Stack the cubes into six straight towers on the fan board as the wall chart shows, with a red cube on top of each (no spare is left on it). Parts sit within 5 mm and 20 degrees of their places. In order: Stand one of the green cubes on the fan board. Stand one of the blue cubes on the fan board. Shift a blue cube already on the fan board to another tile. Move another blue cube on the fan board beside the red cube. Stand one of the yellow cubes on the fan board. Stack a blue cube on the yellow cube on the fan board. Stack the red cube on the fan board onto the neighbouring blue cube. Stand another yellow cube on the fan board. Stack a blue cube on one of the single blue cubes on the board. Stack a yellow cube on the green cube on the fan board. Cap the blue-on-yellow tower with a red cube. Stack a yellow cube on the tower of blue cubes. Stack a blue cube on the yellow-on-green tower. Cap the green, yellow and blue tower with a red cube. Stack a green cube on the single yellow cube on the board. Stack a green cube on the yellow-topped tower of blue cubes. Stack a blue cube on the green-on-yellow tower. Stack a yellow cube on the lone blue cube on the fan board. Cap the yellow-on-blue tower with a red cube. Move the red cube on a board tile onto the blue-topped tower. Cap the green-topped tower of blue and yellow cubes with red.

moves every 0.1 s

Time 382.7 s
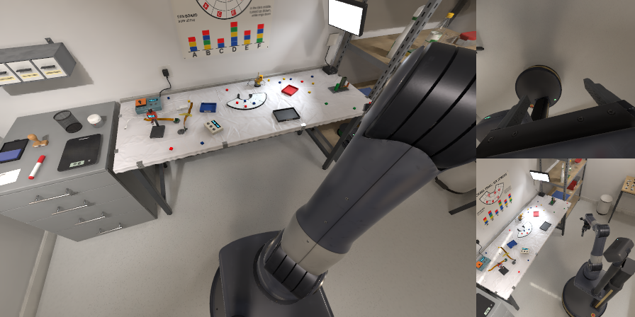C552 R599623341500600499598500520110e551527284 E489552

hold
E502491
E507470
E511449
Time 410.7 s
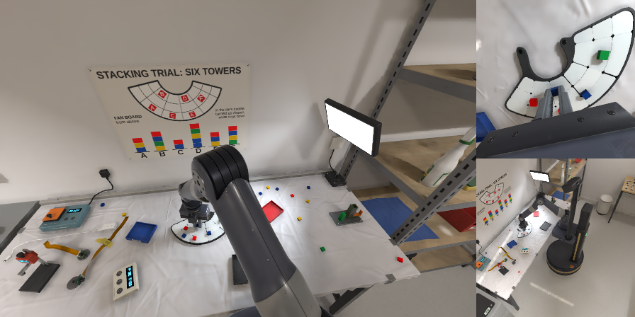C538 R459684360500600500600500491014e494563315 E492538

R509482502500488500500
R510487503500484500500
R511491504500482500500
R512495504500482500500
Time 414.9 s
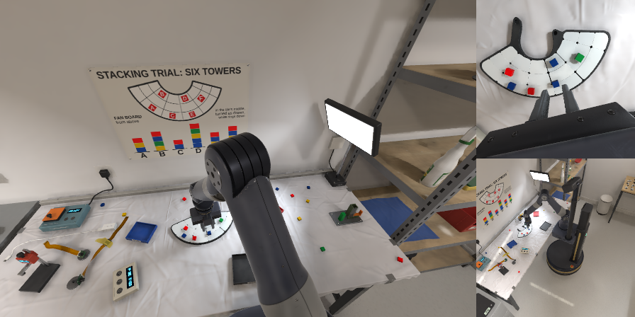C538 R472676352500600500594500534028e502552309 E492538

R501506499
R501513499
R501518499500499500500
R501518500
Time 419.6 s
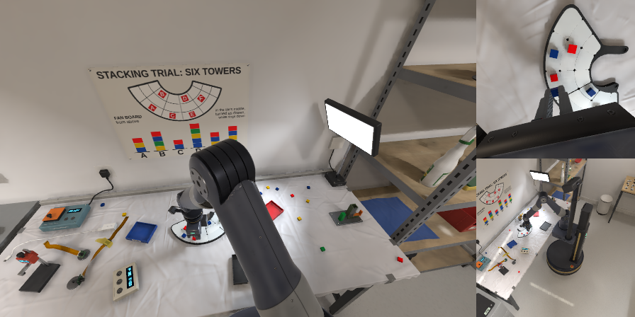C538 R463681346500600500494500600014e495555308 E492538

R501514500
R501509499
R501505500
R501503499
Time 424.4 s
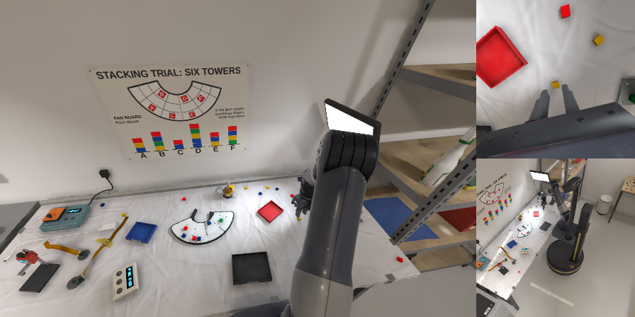C538 R574680371500600500591500541028e557556320 E492538

R500516499
R500516499
R500514499
R500510499
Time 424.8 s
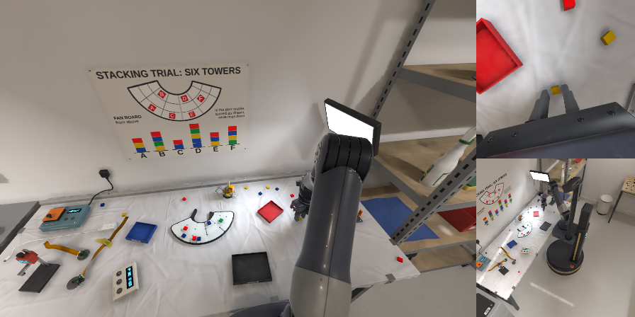C538 R574687371500600500591500542028e558560324 E492538

R500505499
R500502499
hold
hold
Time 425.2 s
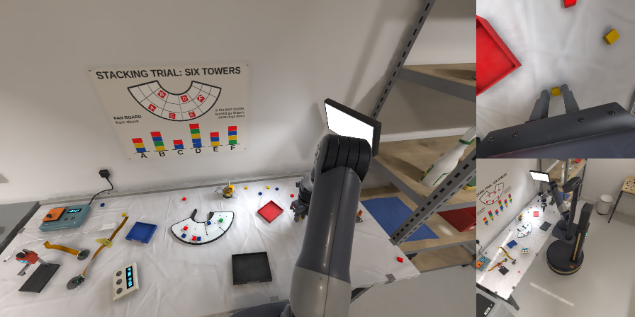C538 R574688371500600500591500542028e558561324 E492538

R500500500500499500472
hold
R500499499
hold
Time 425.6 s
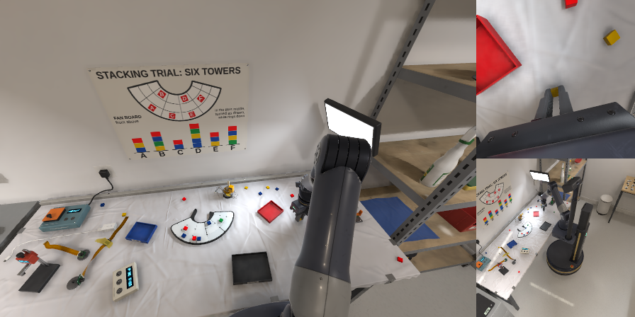C538 R574688371500600500590500543014e558561324 E492538

hold
hold
R500492499
R496485499
R481481496
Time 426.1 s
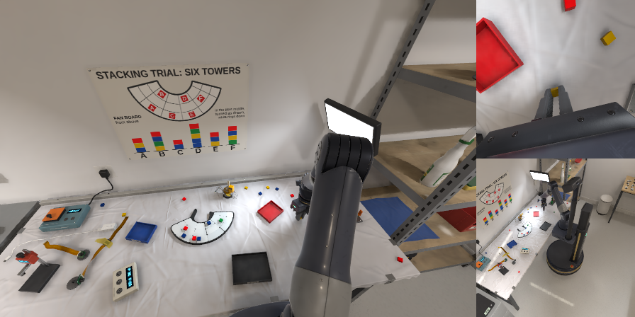C538 R573685371500600500590500543014e557559323 E492538

R465481492500499500500
R453483490500497500500
R448487489500497501500
R445491489500498501500
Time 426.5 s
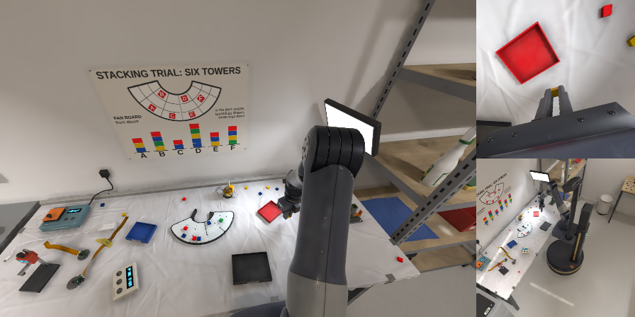C538 R555678367500600500589500545014e546552318 E492538

R446493489500498501500
R445494488500497501500
R445495488500497501500
R445496489500498501500
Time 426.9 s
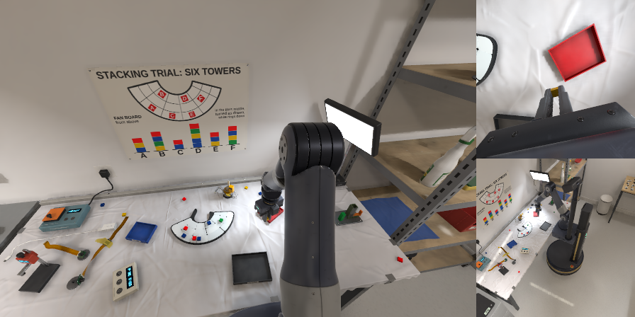C538 R531676362500600500587500549014e533548314 E492538

R446497488500498501500
R445497488500497500500
R445498488500497500500
R445500489500497501500
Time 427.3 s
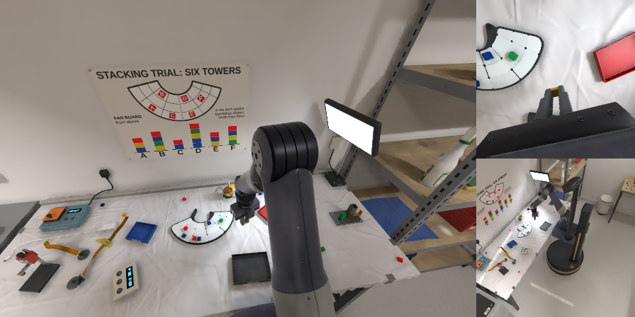C538 R507675357501600500585499552014e521547311 E492538

R446501489
R449501489500498501500
R453502490499497501500
R465502493
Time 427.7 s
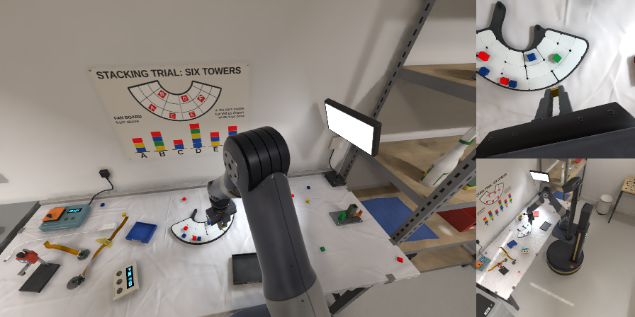C538 R485676353500600500583500555014e509549309 E492538

R479501495
R492500497
R498500499
hold
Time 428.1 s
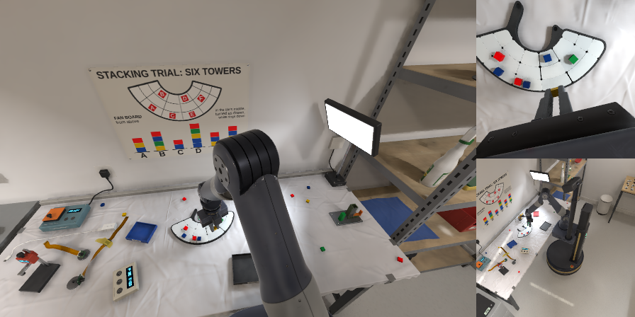C538 R479676352500600500583501555014e506550309 E492538

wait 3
R502499500
R503499501
R502499500
hold
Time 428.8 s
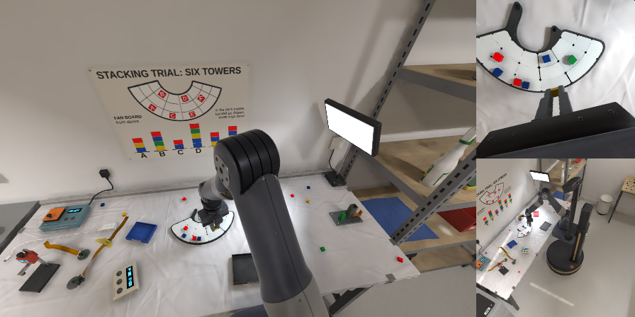C538 R479676352500600500583501555014e506550309 E492538

hold
hold
R501506499501499500500
R501513499
R500518499
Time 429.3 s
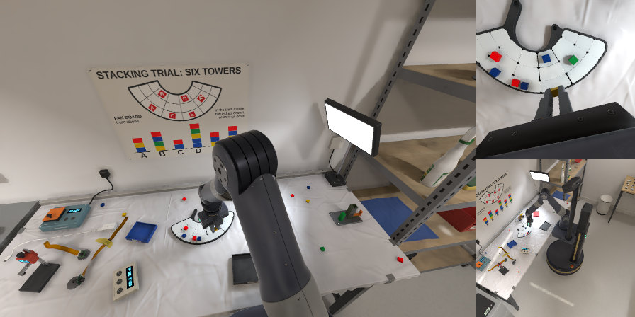C538 R479679352500600500583500556014e505551310 E492538

R500519499
R501515499
R501509499
R501505499
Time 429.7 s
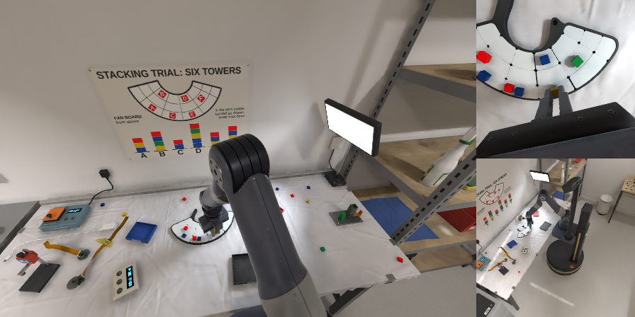C538 R479686352500600500583500556014e503555313 E492538

R501503499
hold
R501500499500500500514
hold
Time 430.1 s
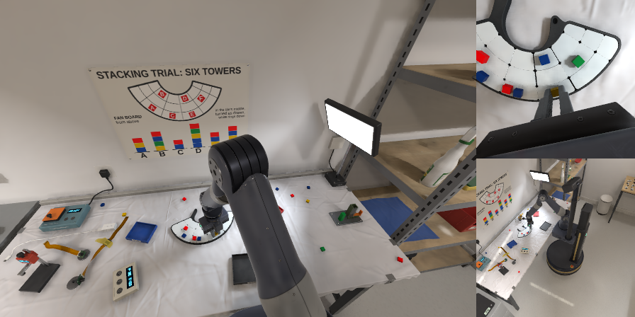C538 R479687351500600500583500556020e502556314 E492538

hold
hold
hold
hold
R501492500
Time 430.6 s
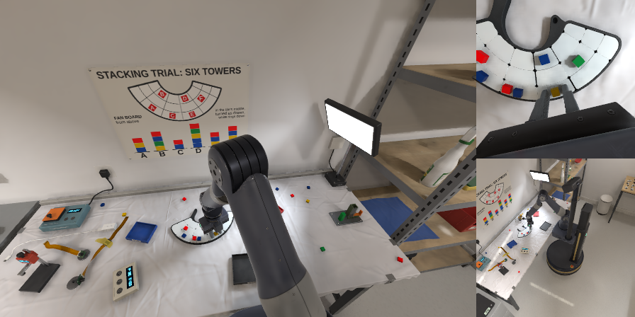C538 R479686351500600500583500556028e502556314 E492538

R502485501
R510478508500499500500
R520476516
R530481525500498500500
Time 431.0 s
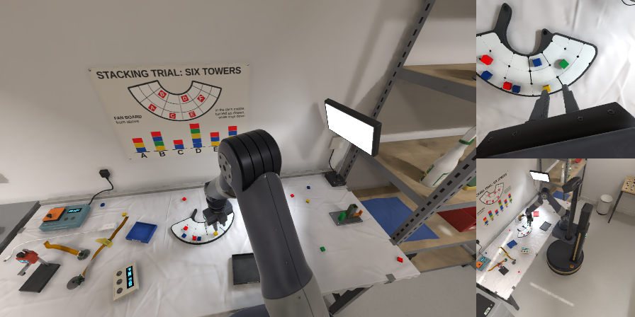C538 R485677357500600500582500557028e507552312 E492538

R538489531500498500500
R541494534500498500500
R541496534500497500500
R541497534
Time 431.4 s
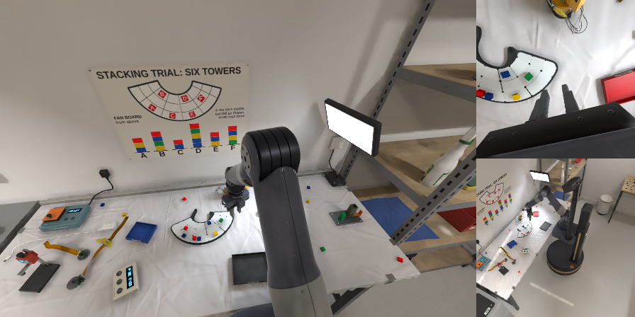C538 R502675371499600500580501560028e518553317 E492538

R541497534501498499500
R542498535501498499500
R542499535500497500500
R541500534500497500500
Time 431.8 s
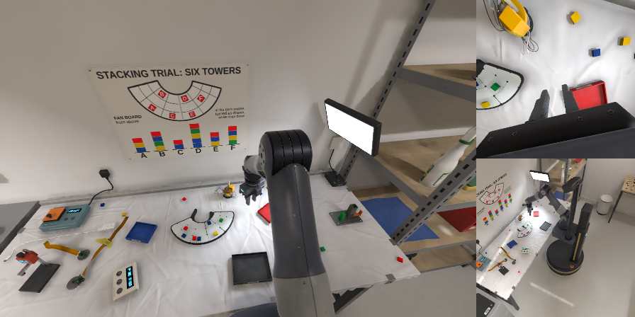C538 R520674387499600499578501563028e527558324 E492538

R541500534501498499500
R541501534501498499500
R540502533501498500500
R540503533501498500500
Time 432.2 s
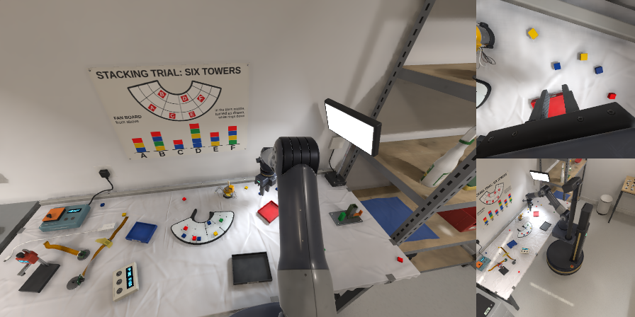C538 R538675402499600500576500566028e536566332 E492538

R540504533500498499500
R538505531500498499500
R534505528501498500500
R525503521501498500500
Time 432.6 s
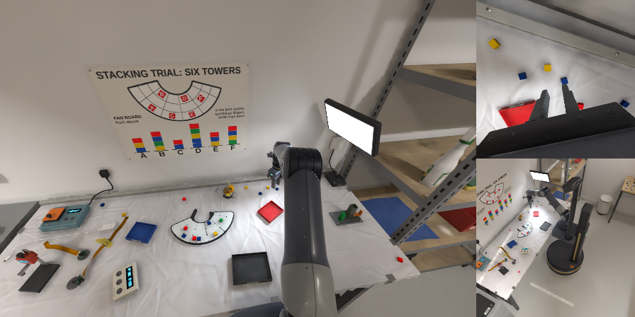C538 R554678415500600500573500568028e545579340 E492538

R515502513
R507501505
hold
hold
hold
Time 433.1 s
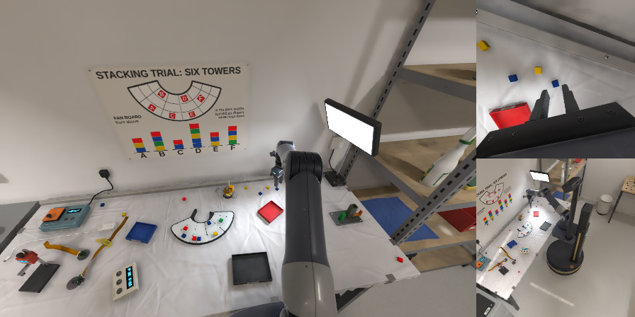C538 R556678417500600500573500568028e547584341 E492538

hold
hold
hold
R499499499
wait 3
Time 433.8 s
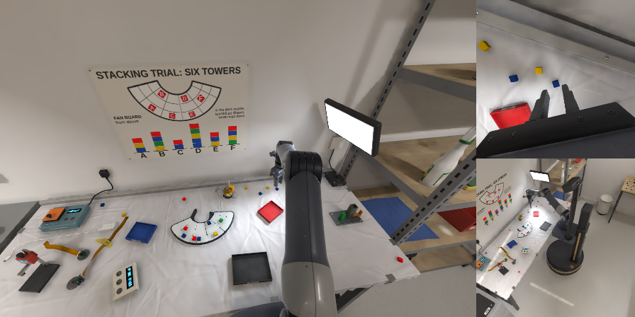C538 R556678417500600500573500568028e547583341 E492538

R500505499
R500512499
R501518500
R501518500
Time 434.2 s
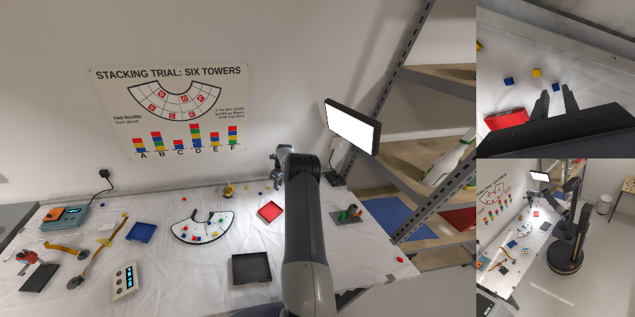C538 R556684417500600500573500568028e547586343 E492538

R501514499
R500508499
R500505499
R500503499
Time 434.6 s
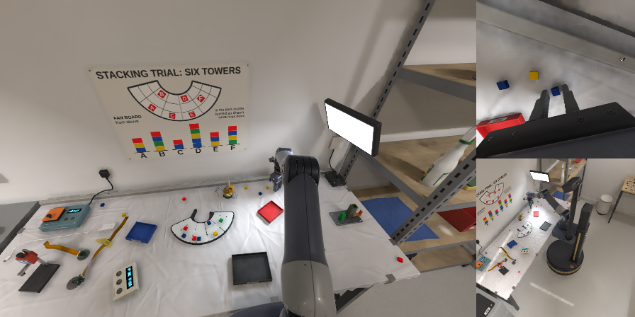C538 R556688417500600500573500568028e547589344 E492538

R500501499
hold
R500499499500500500472
hold
hold
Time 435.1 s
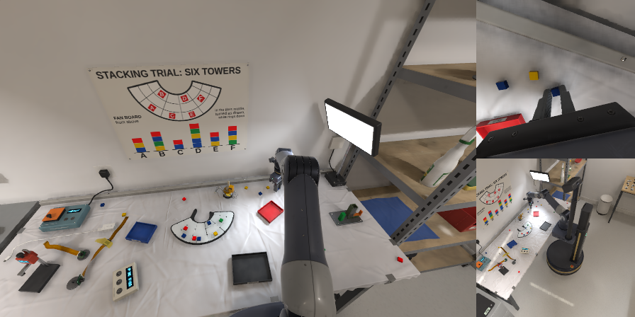C538 R556688417500600500573500568015e547589344 E492538

hold
hold
hold
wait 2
R500493499
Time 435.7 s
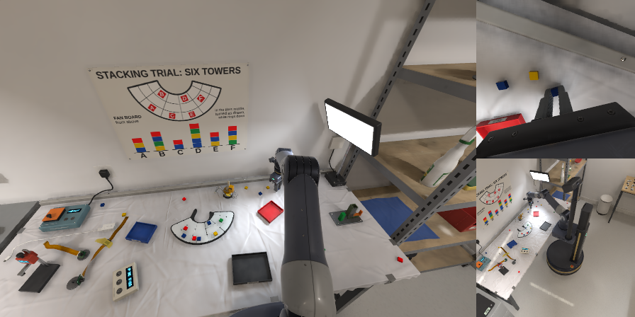C538 R556688417500600500573500568014e547589344 E492538

R498486497
R488482489500501500500
R476480480
R467483472500502500500
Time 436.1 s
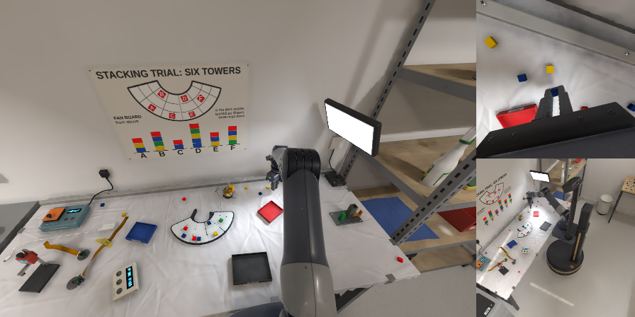C538 R549681411500600500574500567014e544580340 E492538

R463487468
R461490466500502500500
R460491465499503501500
R460492465499503501500
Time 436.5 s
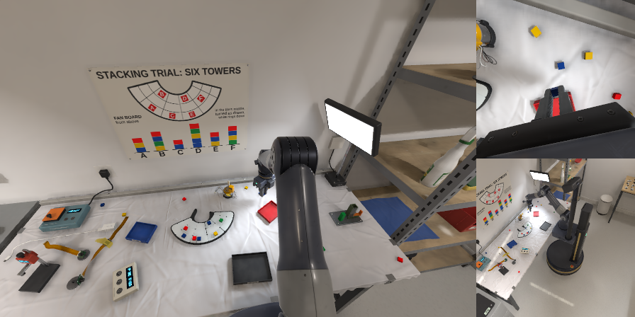C538 R532677397500600500576500564014e535566332 E492538

R461493466500502500500
R460493465500502500500
R460494464499502501500
R461495465499502501500
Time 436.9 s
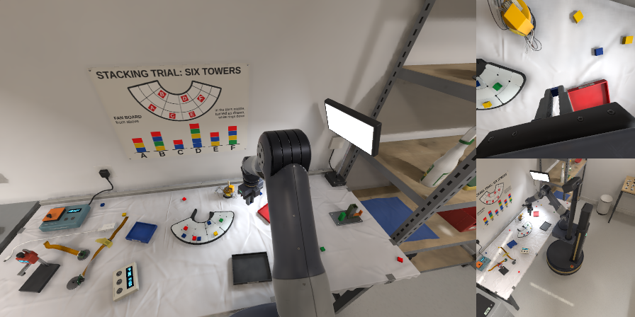C538 R515674382500600500578500562014e526557324 E492538

R460496466500503500500
R460497465
R460498465500502501500
R460499465499502501500
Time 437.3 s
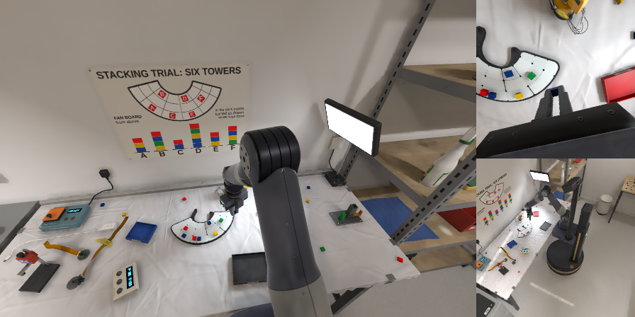C538 R497673367500600501581499559014e517551316 E492538

R462500466499502500500
R463500467500502500500
R467500470500502501500
R476501478
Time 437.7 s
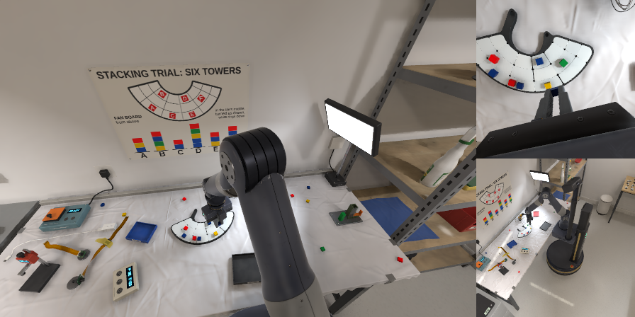C538 R482674354500600500582499557014e509549309 E492538

R485501487499501501500
R494500495
R499499498
hold
hold
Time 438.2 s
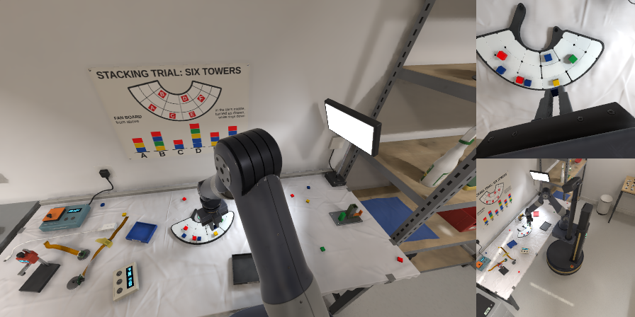C538 R479674352500600499583500556014e506549307 E492538

hold
hold
R502500500501500500500
hold
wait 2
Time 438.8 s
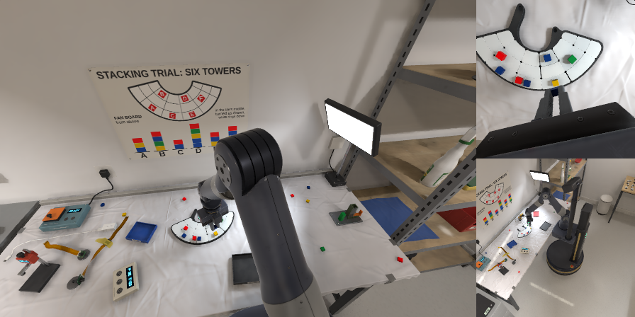C538 R479674352500600500583500556014e507549307 E492538

R501505499
R501512499
R501517499
R501519499
